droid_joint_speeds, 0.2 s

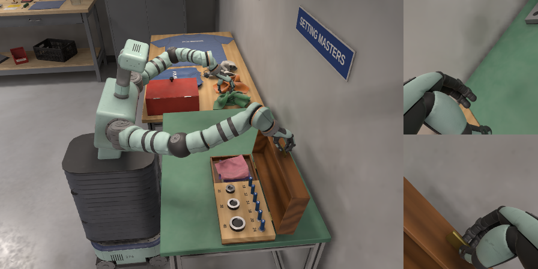R joints 105 66 -52 44 103 -87 27, 725 -424 1088, 10 0 -99, 99 -1 10, 2, tips 14 35 102, 18 49 105, 4 50 104. L joints 101 69 -62 103 102 -92 78, 604 175 1007, 0 0 -100, -99 16 0, 40, tips 13 -13 104, 18 -66 105, 3 -65 105. Torso joints 143. Base. Camera 355 -1307 1847, 6 80 -60, 100 -9 -2

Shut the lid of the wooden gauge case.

[-0.20, 0.37, 0.04, 0.72, 0.05, 0.02, 0.36, 1.00, -0.001, -0.003, 0.005, 0.000, 0.000, 0.000, -0.001, -0.005, -0.002, 0.00, 0.00, 0.00, 0.00, 0.00, 0.00, 0.00, 0.51, 0.000, 0.000, 0.000, 0.000, 0.000, 0.000, 0.000, 0.000, 0.000, 0.000, 0.000, 0.000, 0.00]
